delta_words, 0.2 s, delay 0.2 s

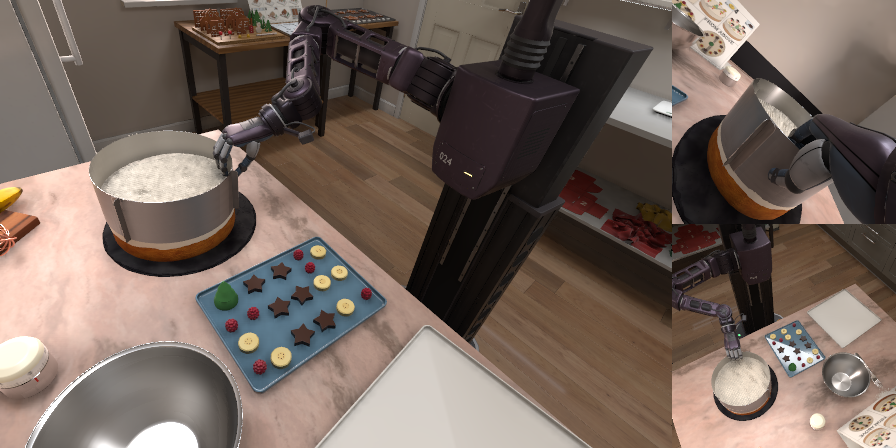R -167 414 608, -33 93 -18, -82 -38 -43, 10, tips 13 27 104, 18 51 105, 3 49 105, -10 49 102, -24 50 92. Base. Camera 527, 7 66 75, 99 -11 0

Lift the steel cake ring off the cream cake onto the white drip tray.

R right 0 close 8t500500500i500492500m500493500r500493500l501498500 B500500500
